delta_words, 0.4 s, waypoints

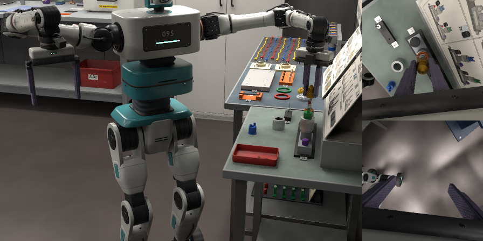R -401 525 1524, 0 100 0, -89 0 -45, 128. L 486 612 1814, 0 100 0, 80 0 -60, 29. Base. Camera 771, 0 37 93, 100 1 0

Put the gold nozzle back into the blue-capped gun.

L down 37 near 1 close 29 B500500500
